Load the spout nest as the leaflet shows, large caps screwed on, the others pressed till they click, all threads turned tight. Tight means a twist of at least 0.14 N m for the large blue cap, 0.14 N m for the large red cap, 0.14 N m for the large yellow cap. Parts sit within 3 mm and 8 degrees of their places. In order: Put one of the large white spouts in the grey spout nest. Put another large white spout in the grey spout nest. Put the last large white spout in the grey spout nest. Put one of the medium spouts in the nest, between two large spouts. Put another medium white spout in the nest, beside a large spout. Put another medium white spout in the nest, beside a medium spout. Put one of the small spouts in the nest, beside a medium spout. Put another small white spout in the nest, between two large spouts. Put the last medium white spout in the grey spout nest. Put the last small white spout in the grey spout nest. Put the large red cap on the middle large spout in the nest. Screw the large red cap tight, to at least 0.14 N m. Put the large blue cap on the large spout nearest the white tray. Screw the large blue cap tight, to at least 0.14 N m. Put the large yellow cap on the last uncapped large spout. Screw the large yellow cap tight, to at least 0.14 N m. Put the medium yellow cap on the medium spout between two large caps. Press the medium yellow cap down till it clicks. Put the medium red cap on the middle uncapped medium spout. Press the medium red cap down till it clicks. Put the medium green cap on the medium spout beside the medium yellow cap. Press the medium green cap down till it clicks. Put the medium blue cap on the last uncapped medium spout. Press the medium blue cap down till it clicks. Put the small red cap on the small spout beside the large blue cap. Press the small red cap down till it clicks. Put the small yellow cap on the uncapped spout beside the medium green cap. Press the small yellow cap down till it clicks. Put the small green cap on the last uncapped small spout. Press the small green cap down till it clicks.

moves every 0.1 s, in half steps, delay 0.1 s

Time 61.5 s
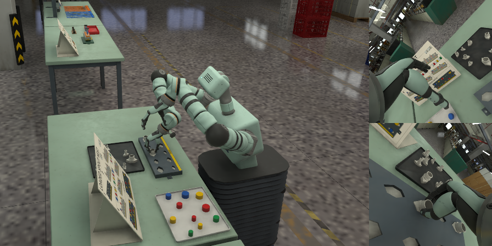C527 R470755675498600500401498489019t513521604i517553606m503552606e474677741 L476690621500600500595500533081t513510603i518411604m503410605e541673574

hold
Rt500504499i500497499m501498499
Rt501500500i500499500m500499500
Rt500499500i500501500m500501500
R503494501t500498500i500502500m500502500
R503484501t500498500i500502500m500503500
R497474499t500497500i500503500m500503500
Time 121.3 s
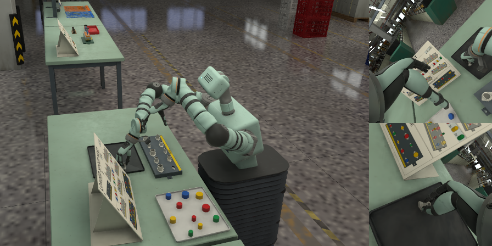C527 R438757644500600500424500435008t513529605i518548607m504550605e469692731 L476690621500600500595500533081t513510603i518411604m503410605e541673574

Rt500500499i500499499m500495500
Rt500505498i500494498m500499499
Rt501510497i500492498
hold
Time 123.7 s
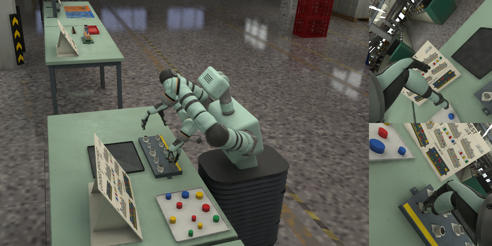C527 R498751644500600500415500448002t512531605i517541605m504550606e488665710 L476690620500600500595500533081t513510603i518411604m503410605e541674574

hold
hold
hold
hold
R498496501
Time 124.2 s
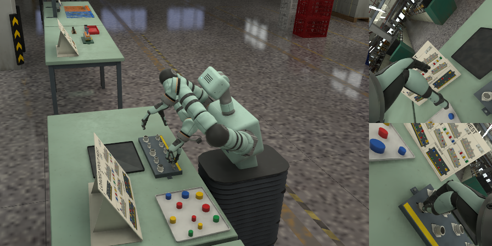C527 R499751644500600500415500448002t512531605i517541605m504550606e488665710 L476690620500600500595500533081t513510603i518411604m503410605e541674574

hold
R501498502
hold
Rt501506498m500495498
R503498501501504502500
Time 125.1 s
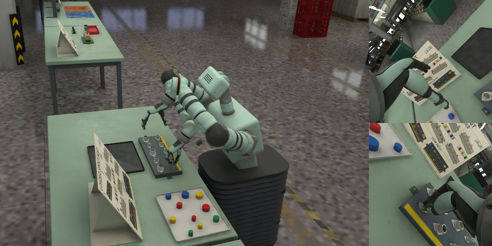C527 R499752644499600503409500458001t512531605i517541605m504550606e492664705 L476690620500600500595500533081t513510603i518411604m503410605e541674574

R503514501
R502510504500502500500
R502504504
hold
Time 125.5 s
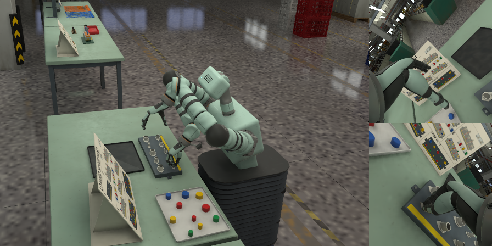C527 R499755644499600504408500461001t512531605i517540605m504550606e493665702 L476690620500600500595500533081t513510603i518411604m503410605e541674574

hold
Rt501504499m500497499
Rt500501500i500499500m500499500
Rt500499500i500501500m500501500
R501494502t500499500m500501500
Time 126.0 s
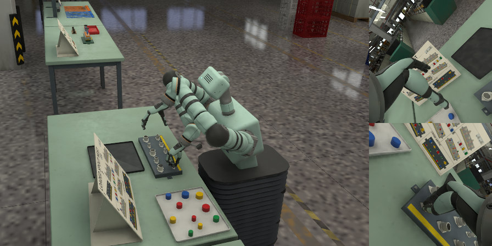C527 R499755644499600504408500461002t512530605i517540605m503551606e492665702 L476690620500600500595500533081t513510603i518411604m503410605e541674574

R501482502t500498500i500503501m500502500
R502464504t500498500i500506502m500503500
R502440504t500495500i500510501m500506500
R503424501t500490499i500516500m500510499
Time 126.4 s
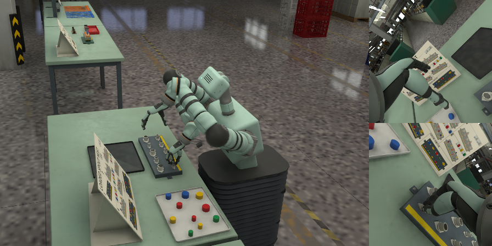C527 R499749644499600504408500461007t512528605i517543606m503553606e494660706 L476690620500600500595500533081t513510603i518411604m503410605e541674574

R503434501t501486499i500519499m500514499
R501456502t501483500i500522500m500516500
R501478502i501516500m500512500
R501492502m500505500
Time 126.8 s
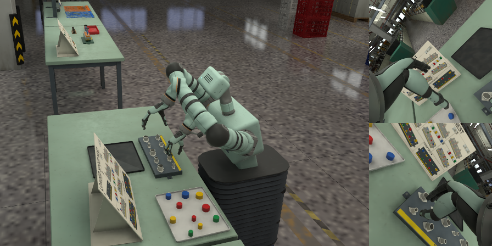C527 R499737644499600504408500461041t513513605i517565606m503569606e496656711 L476690620500600500595500533081t513510603i518411604m503410605e541674574

Rm500500499
Ri500501500m500498500
hold
B500503506
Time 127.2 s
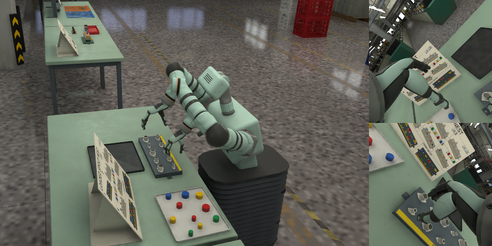C527 R499737644499600504408500461050t513508605i518570605m503571605e496656711 L476690620500600500595500533081t513510603i518411604m503410605e541674574

B499507516
B498512527
B497518538
B495522548
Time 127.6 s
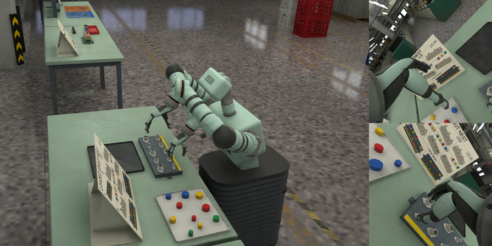C527 R505737633499600503411500454050t513508605i518571605m503571605e497656699 L484690608500600500592500540081t513510603i518411604m503410605e553673566

B494526556
B494530564
B493532569
B493533573
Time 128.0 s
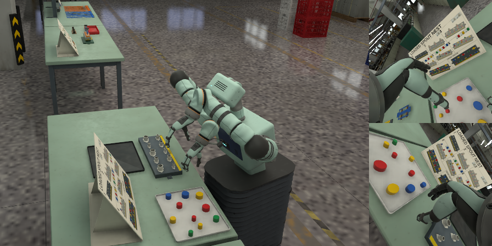C527 R526737606498600503422500437050t513508605i518571605m503571605e505656670 L510690577500600500582500557081t513510603i518411604m503410605e586673550

B492534576
B492535576
B492535575
B493533572
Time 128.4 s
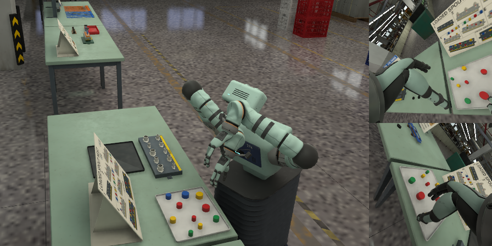C527 R557737580497600503439500421050t513508605i518571605m503571605e522656638 L548690549500600500567500575081t513510603i518411604m503410605e628673540

B493531567
B494528561
B495524553
B496520544
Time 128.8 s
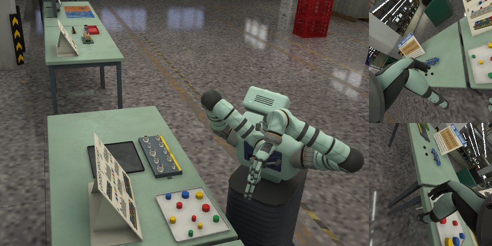C527 R586737565496600502455500411050t513508605i518571605m503571605e540656615 L584690533500600500551500586081t513510603i518411604m503410605e663673539

B497516534
B498510522
B499505511
hold
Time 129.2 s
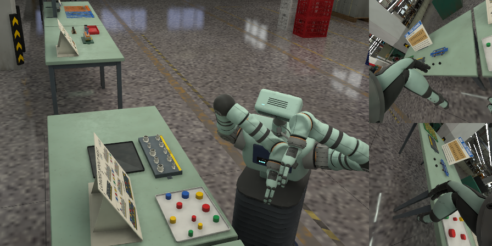C527 R598737561496600502462500408050t513508605i518571605m503570605e548656607 L598690528500600500545500589081t513510603i518411604m503410605e677673541

hold
hold
hold
hold
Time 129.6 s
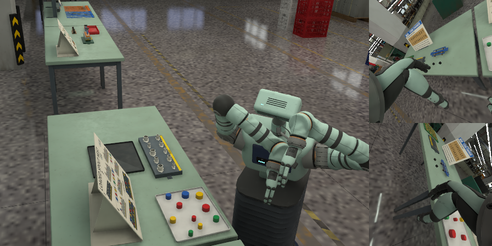C527 R598737561496600502462500408050t513508605i518571605m503570605e548656607 L598690528500600500545500589081t513510603i518411604m503410605e677674541

R502492504 L502492504
R500482504e505484507 L499480507e504478509
R498470505498500501500e510466513 L499468509498500501500e508458518
R499458507e510456513 L502456510e509450520
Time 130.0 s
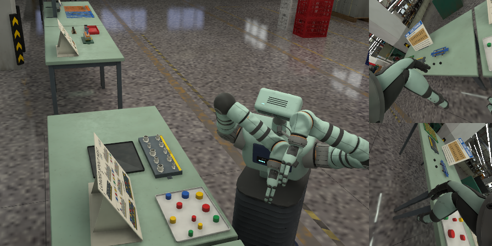C527 R598734561496600501462500408050t513508605i518571605m503570605e550651610 L598686529500600500545500589081t513510603i518411604m503410605e678668543

R502452506e508454514 L501450508e504446520
R502444504e507452517 L500444504e500444520
R499450503e504456516 L498448501e501450517
R498460501e506462508 L498460501e501458513
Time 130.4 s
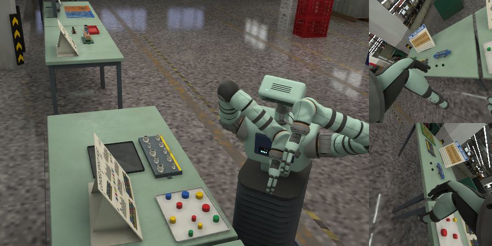C527 R598722562496600501462499408050t513508605i518571605m503570605e552640614 L598674530500600500545500589081t513510603i518411604m503410605e679655548

R498462501e505464507 L498464501e502460510
R498458501e506462508 L499458503498500501500e501458513
R499460503e506464508 L500460504e500460511
R500460504e503466507 L500460504e498462512
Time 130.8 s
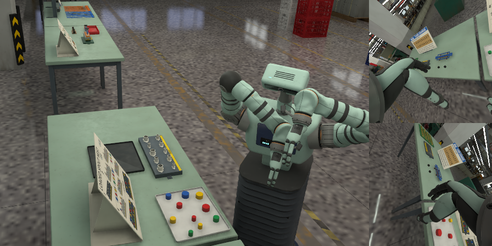C527 R598714562496600501462500408050t513508605i518571605m503570605e554631616 L598666530499600499545501589081t513510603i518411604m503410605e680646551

R499460503e502466506 L499462503e498462510
R498462501e504464505 L498462501e498460510
R498460501e504464505 L498460501e498458510
R499458503e502464506 L499458503500500500500e498460510
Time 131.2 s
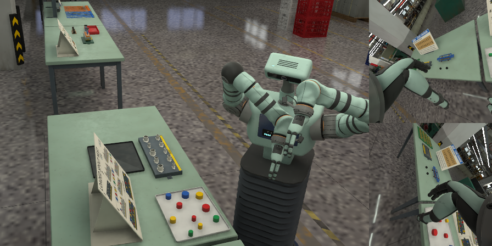C527 R598705561496600501462500408050t513508605i518571605m503570605e555622618 L598658529499600499545501589081t513510603i518411604m503410605e680636554

R499460503e502464506 L499460503e497460508
R499460503e504464505 L498460501e497460508
R499458503e502464506 L498458501500500500500e495458509
R498460501e502466504 L498460501e497460508
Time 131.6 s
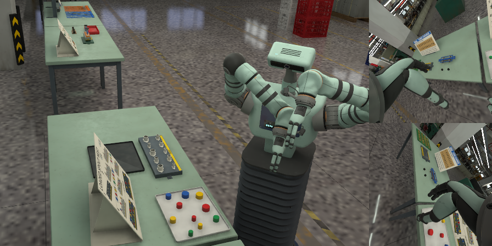C527 R598697561496600501462500408050t513508605i518571605m503570605e556614620 L598649529500600500545500589081t513510603i518411604m503410605e680626556

R498466501e503468501 L498468501e496464506
R498476501e501474497 L498478501500500500500e499470503
R499488503502500499500e500490496 L498488501
R499496503 L498494501
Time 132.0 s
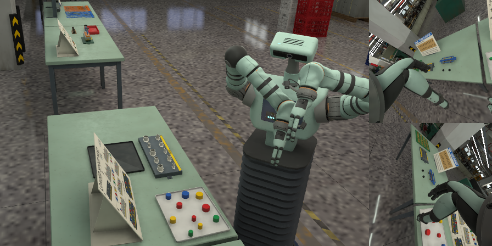C527 R598692561496600502462500408050t513508605i518571605m503570605e557608620 L598644529500600500545500589081t513510603i518411604m503410605e680620557

hold
L499494503500500500500
hold
hold
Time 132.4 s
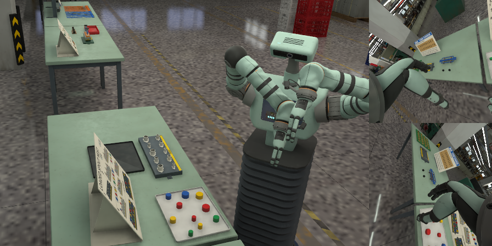C527 R598692561496600502462501408050t513508605i518571605m503570605e557608620 L597645528500600500545500589081t513510603i518411604m503410605e680620557

R502496504
R505502507502496499500
R511512511504492498500e484520487
R517518515507488495500e474534479
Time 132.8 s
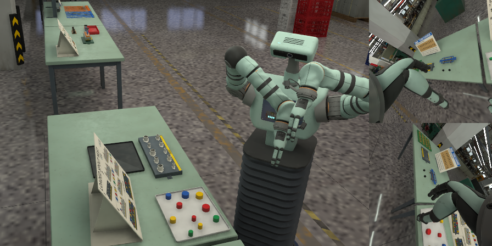C527 R599694562497600504465502407050t513508605i518571605m503570605e556610619 L598644529500600500545500589081t513510603i518411604m503410605e680620557

R523524519510482494500e468544475
R530528524510478494500e462556471
R534528529509474490500e452574468
R536522528509472485500e443584472
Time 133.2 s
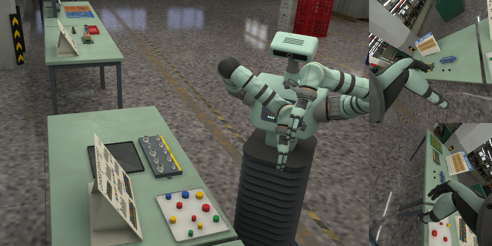C527 R606700567501599511481511402050t513508605i518571605m503570605e548622612 L598644528500600500545500589081t513510603i518411604m503410605e680620557

R532518525506472482500e442600475
R526510520502474480500e438614481
R516502513500476478500e436628492
R502496506494482476500e441634505
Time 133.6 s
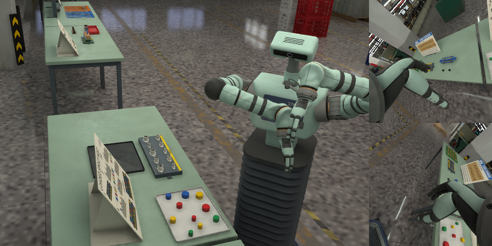C527 R612703570512598515503514401050t513508605i518571605m503570605e535646609 L598644528500600500545500589081t513510603i518411604m503410605e680620557

R483492496490488476500e441642520
R460490487484496478500e446646536
R434498482483506481500e453650552
R409504480483514485500e460644571
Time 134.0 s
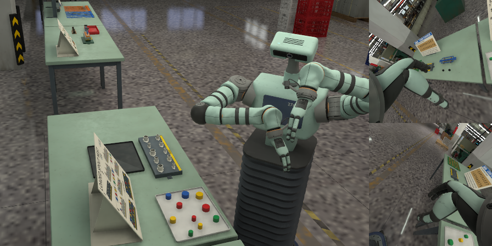C527 R605702567528596505508503400050t513508605i518571605m503570605e523677616 L598644528500600500545500589081t513510603i518411604m503410605e680620557

R386516483485522491500e470634584
R367530493488530498500e479626595
R352544508493534505500e489614604
R343554525498538510500e496598610
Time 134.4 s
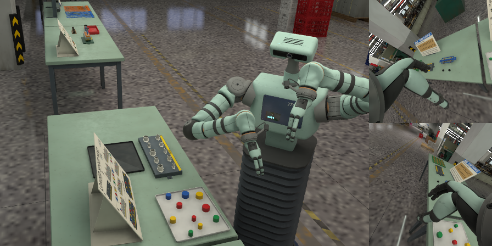C527 R580706565531595492490495401050t513508605i518571605m503570605e519699631 L597644529500600500545500589081t513510603i518411604m503410605e680620557

R344560542502540514500e503582611
R351562558508538518500e508566607
R361562571513534521500e512552601
R377556578516532522500e515540592
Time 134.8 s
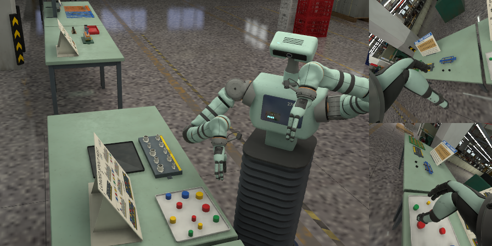C527 R542722577517598489461497408050t513508605i518571605m503570605e520720662 L597644529500600500545500589081t513510603i518411604m503410605e680620557

R395548581515528520500e514528581
R415538577514524518500e513520568
R434528565515520515500e513512551
R454516550511514511500e510506535
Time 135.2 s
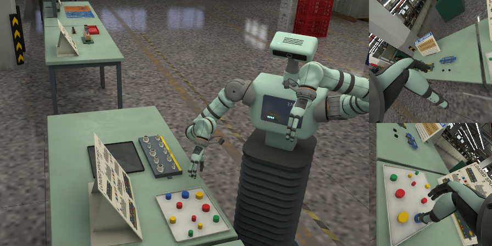C527 R521731595504600498444500417050t513508605i518571605m503570605e523725678 L597644529500600500545500589081t513510603i518411604m503410605e680620557

R474508531508508508500e505504522
R492502512e500502506
Re499500498
R503496501
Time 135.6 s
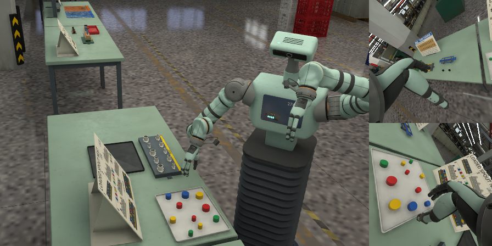C527 R517733599501600501442501419050t513508605i518571605m503570605e524725681 L597644529500600500545500589081t513510603i518411604m503410605e680620557

hold
hold
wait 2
R504496500
hold
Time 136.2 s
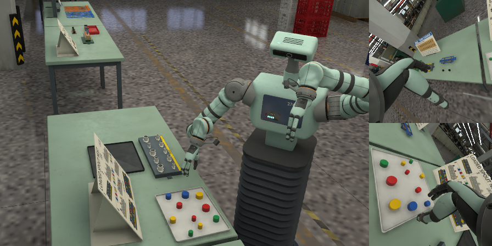C527 R518733599501600501442501419050t513508605i518571605m503570605e524725681 L597644529500600500545500589081t513510603i518411604m503410605e680620557

R504498500
hold
hold
R508502492t500496500i500504500m500505500
R517508480i500505500
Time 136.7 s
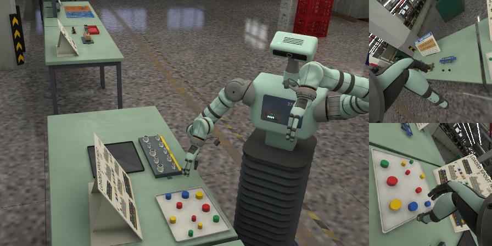C527 R518733598501600501442501419050t513508605i518571605m503571605e524726680 L597644529500600500545500589081t513510603i518411604m503410605e680620557

R531518459
R542530439498500501500
R553540426
R557546420
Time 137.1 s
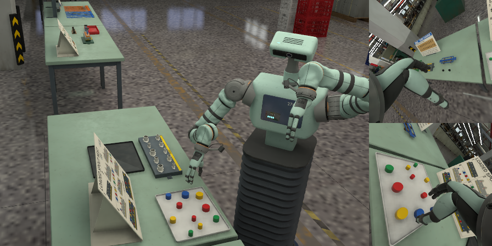C527 R525739587501600501441501419059t513504605i518575605m503575605e529729669 L597644529500600500545500589081t513510603i518411604m503410605e680620557

R550550429
R540550446496500502500
R524542470
R512528488
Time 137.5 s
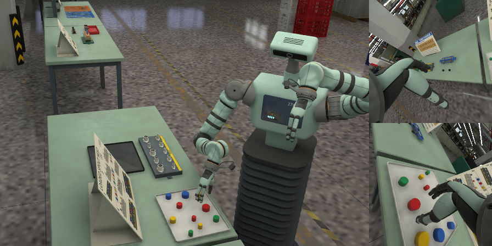C527 R535751573500600501441501419059t513504605i518575605m503575605e534730661 L597644528500600500545500589081t513510603i518411604m503410605e680620557

R504514498
hold
hold
hold
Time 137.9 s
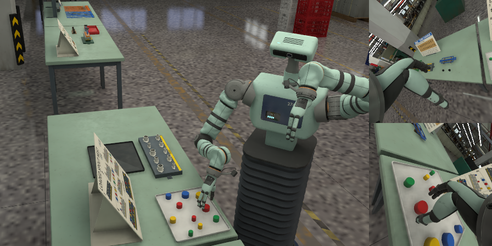C527 R536754572500600500441500419059t513504605i518575605m503575605e534730661 L597644529500600500545500589081t513510603i518411604m503410605e680620557

R500508500t500503500i500496500m500495500
R497522499
R498524501i500496500m500495500
R501520502500498500500t500502500i500495500m500495500
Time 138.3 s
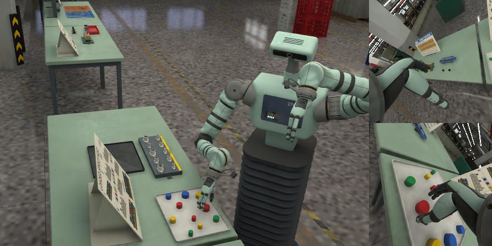C527 R535757571500600500441500419053t513506605i518572605m503571605e534730662 L597644529500600500545500589081t513510603i518411604m503410605e680620557

R501510502t500503500m500495500
R501502502i500495500m500495500
Ri500495500m500495500
Rt500503500i500495500m500495500
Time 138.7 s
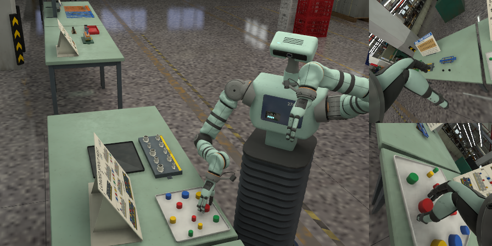C527 R535760571500600500442500419045t513508605i518567605m503566605e534730663 L597644529500600500545500589081t513510603i518411604m503410605e680620557

Ri500495500m500495500
Rt500504500i500495500m500495500
Rt500504500i500494500m500494500
Rt500504500i500494500m500494500
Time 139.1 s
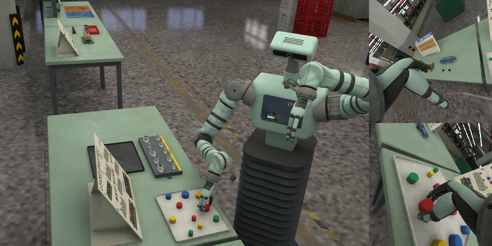C527 R535760571500600500442500419036t513512605i518561605m503560605e534730663 L597644529500600500545500589081t513510603i518411604m503410605e680620557

Rt500505500i500494500m500494500
Rt499506500i500494500m500494500
Rt499502499i500498499m500499499
R501494502t500508499i500497499m500498499
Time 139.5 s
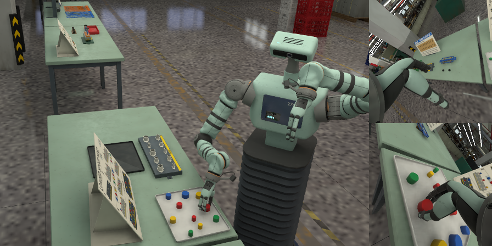C527 R535760571500600500442500419028t513514605i518555606m503555606e534730663 L597644529500600500545500589081t513510603i518411604m503410605e680620557

R501484502t501514497i500494498m500496498
R500470504t501517497i500492498m500495498
R493446514500494500500i499491498m500494498e481490501
R483432531500486500500i499490497m501493497
